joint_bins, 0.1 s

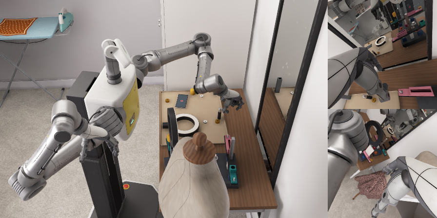R joints 125 147 -66 125 -46 113 158, 130 -427 571, -3 -22 -97, 76 63 -17, 104, tips 9 -10 133, 25 112 135, 7 113 135, -11 113 131. L joints 79 60 -78 130 55 -99 121, 605 188 325, 3 -2 -100, -83 -56 -1, 25, tips 15 -21 122, 17 -77 123, 6 -47 80, -11 -43 71. Torso joints 795. Base. Camera 588 -1190 1515, -19 73 -65, 98 22 -4

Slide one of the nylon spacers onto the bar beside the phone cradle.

128 128 128 128 128 128 128 255 128 128 128 128 128 128 128 128 128 128 128 128 124 138 127 132 127 129 131 55 128 129 128 128 125 129 128 128 128 128 127 128 127 128 128 128
